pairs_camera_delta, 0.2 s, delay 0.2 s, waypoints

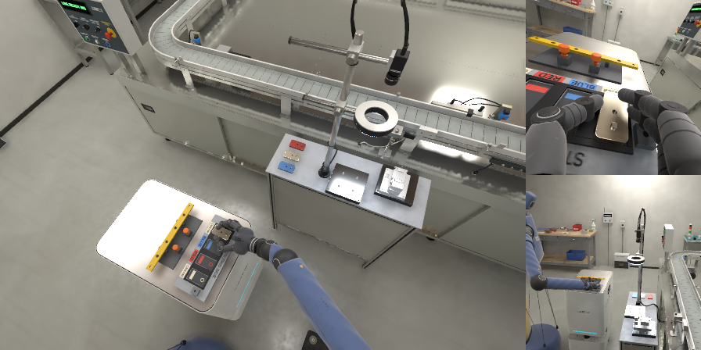R -187 249 1168, -81 -15 57, 36 -89 28, 28, tips 0 -27 176, 15 16 175, -15 32 178. Base. Camera 1111, -7 -50 -86

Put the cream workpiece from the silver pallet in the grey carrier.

position x=+0 y=+0 z=+1 rotation rx=+0.5 ry=+0.1 rz=-0.1 grip=-2 thumb thumb_x=+0 thumb_y=+0 thumb_z=+0 index index_x=+0 index_y=+0 index_z=+0 middle middle_x=+0 middle_y=+0 middle_z=+0 | base forward=+0 left=+0 turn_left=+0.0
